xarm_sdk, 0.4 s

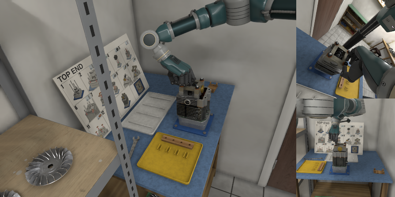R 532 -183 1001, -6 0 -100, -100 2 6, 7, tips 18 31 107, 18 63 108, 6 44 74, -10 40 66, -21 39 59. Base. Camera 307 493 1443, 41 -72 -57, -90 -43 -10
arm.set_servo_cartesian([532.3, -183.2, 1000.8, 176.3, -0.1, -90.9])
arm.set_gripper_position(64)
arm.move_thumb(17.8, 30.9, 106.5)
arm.move_index(17.7, 62.7, 108.1)
arm.move_middle(5.8, 43.5, 73.8)
arm.move_ring(-9.6, 40.0, 66.1)
arm.move_little(-21.0, 39.3, 59.2)
base.move(0.0, 0.0, 0.0)

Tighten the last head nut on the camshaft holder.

arm.set_servo_cartesian([532.3, -183.6, 1001.0, 176.3, -0.2, -92.5])
arm.set_gripper_position(4)
arm.move_thumb(17.8, 35.9, 106.6)
arm.move_index(18.7, 57.7, 108.1)
arm.move_middle(5.8, 43.6, 73.5)
arm.move_ring(-9.7, 40.1, 65.4)
arm.move_little(-20.7, 39.3, 59.2)
